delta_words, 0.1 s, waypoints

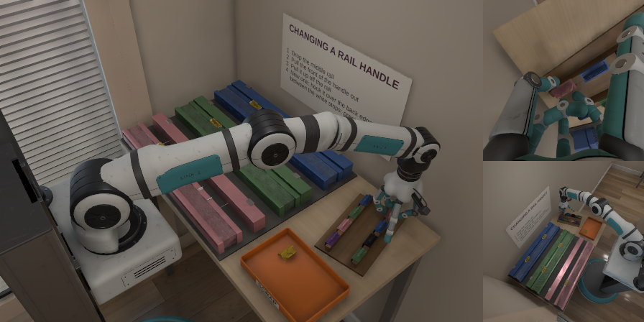R 401 948 795, -4 100 3, -76 -6 65, 32, tips 0 -25 147, 112 -36 130, 14 19 146, -14 19 147, 21 7 103. Base. Camera 942, -2 68 73, 100 3 0

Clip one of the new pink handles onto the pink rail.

R right 0 tipaway 0 close 8t500505500i501499499m498497500r502497500l500500496 B500500500
